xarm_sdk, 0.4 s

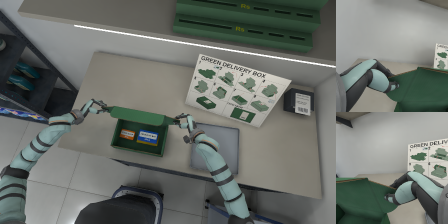R 579 -184 1030, 10 81 -57, 99 -12 1, 3, tips 13 31 104, 17 44 106, 3 49 105. L 577 139 1030, 21 -80 -57, -97 -25 0, 0, tips 12 -32 105, 18 -41 105, 4 -43 105. Base. Camera 314 -193 1861, 34 6 -94, 19 -98 1
right.set_servo_cartesian([579.2, -184.4, 1030.1, 179.5, -55.0, 83.6])
right.set_gripper_position(29)
right.move_thumb(13.2, 31.2, 104.4)
right.move_index(17.4, 44.5, 105.7)
right.move_middle(3.2, 48.6, 105.2)
left.set_servo_cartesian([576.9, 138.8, 1030.2, -180.0, -55.4, -75.5])
left.set_gripper_position(0)
left.move_thumb(12.3, -31.5, 104.5)
left.move_index(17.6, -40.6, 105.0)
left.move_middle(3.8, -43.2, 105.0)
base.move(0.0, 0.0, 0.0)

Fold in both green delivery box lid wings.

right.set_servo_cartesian([573.6, -183.3, 1028.1, 179.0, -54.8, 76.4])
right.set_gripper_position(0)
right.move_thumb(17.2, 64.3, 85.5)
right.move_index(15.4, 21.9, 92.3)
right.move_middle(4.2, 36.6, 99.1)
left.set_servo_cartesian([567.4, 135.6, 1027.5, -178.8, -55.5, -64.7])
left.set_gripper_position(3)
left.move_thumb(18.8, -69.5, 79.5)
left.move_index(14.1, -15.3, 89.5)
left.move_middle(4.7, -31.7, 97.9)
base.move(0.1, -0.1, 0.0)
